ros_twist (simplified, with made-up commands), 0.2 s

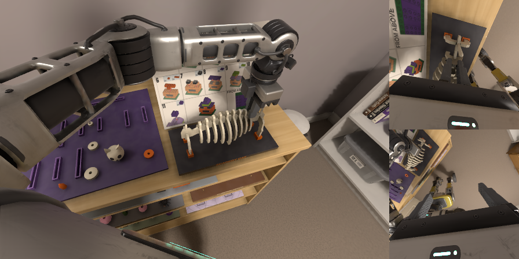R 316 -250 553, 0 0 -100, 0 -100 0, 110. L 495 -38 127, 1 -1 -100, -84 -55 0, 13. Base. Head 17 53. Camera 110 21 504, 58 17 -80, 29 -96 0

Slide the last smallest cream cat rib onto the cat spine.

right_twist: {linear: {x: 0.000, y: 0.000, z: 0.000}, angular: {x: 0.00, y: 0.00, z: 0.00}}
right_gripper: {position: 0.110}
left_twist: {linear: {x: 0.000, y: 0.000, z: 0.016}, angular: {x: -0.01, y: -0.02, z: 0.00}}
left_gripper: {position: 0.000}
cmd_vel: {linear: {x: 0.000, y: 0.000}, angular: {z: 0.00}}
head: {pan: 0.00, tilt: 0.00}
